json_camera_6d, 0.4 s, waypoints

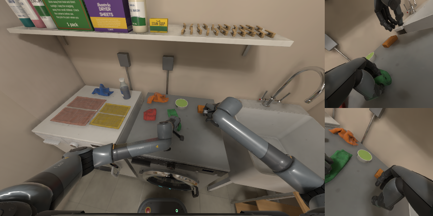R 274 55 670, -1 69 72, 8 -72 69, 28, tips 17 24 124, 26 69 125, 6 69 125, -15 69 121. L 87 128 721, 10 54 84, -41 79 -46, 17, tips 18 -35 121, 25 -67 123, 6 -70 123, -15 -69 121. Base. Head 0 46. Camera 1477, 0 -70 -72
{"right": {"position": [0.274, 0.055, 0.670], "rotation": [-0.997, -0.063, 0.045, 0.077, -0.717, 0.693], "gripper": 0.028, "thumb": [0.017, 0.024, 0.124], "index": [0.026, 0.069, 0.125], "middle": [0.006, 0.069, 0.125], "ring": [-0.015, 0.069, 0.121]}, "left": {"position": [0.087, 0.128, 0.721], "rotation": [0.907, 0.300, -0.296, -0.410, 0.790, -0.457], "gripper": 0.017, "thumb": [0.018, -0.035, 0.121], "index": [0.025, -0.067, 0.123], "middle": [0.006, -0.070, 0.123], "ring": [-0.015, -0.069, 0.121]}, "base": [0.000, 0.000, 0.000], "head": [0.001, 0.799]}

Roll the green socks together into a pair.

{"right": {"position": [0.274, 0.055, 0.671], "rotation": [-0.997, -0.063, 0.045, 0.077, -0.717, 0.693], "gripper": 0.028, "thumb": [0.017, 0.024, 0.124], "index": [0.025, 0.069, 0.125], "middle": [0.006, 0.069, 0.125], "ring": [-0.015, 0.070, 0.121]}, "left": {"position": [0.089, 0.128, 0.725], "rotation": [0.907, 0.299, -0.297, -0.406, 0.807, -0.428], "gripper": 0.000, "thumb": [0.018, -0.040, 0.119], "index": [0.025, -0.062, 0.123], "middle": [0.006, -0.065, 0.123], "ring": [-0.014, -0.064, 0.121]}, "base": [0.000, 0.000, 0.000], "head": [0.001, 0.799]}
